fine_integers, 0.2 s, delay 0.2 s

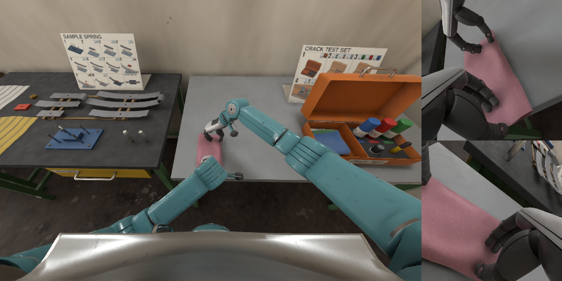R 533 -20 838, -3 -13 -99, 24 96 -14, 30, tips 15 24 124, 20 70 125, 4 69 125. L 352 1 838, -13 -3 -99, -97 -20 14, 30, tips 15 -24 124, 22 -69 125, 4 -69 125. Base. Head 0 54. Camera 126 0 1398, 58 0 -81, 0 -100 0
53312,-2040,83816,-3881,-30966,2113,3015,1505,2421,12405,2036,7011,12506,416,6861,12536,35247,81,83812,23557,-19103,-1311,2957,1483,-2443,12412,2171,-6898,12522,419,-6903,12499,0,0,0,11,9479

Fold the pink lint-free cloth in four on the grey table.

51723,-1456,83733,-3778,-30973,2129,3142,1524,2380,12405,2095,7168,12575,418,6948,12527,33578,582,83629,23589,-19030,-1343,3069,1497,-2426,12415,2075,-7002,12523,421,-6918,12501,-3,1,0,17,9477
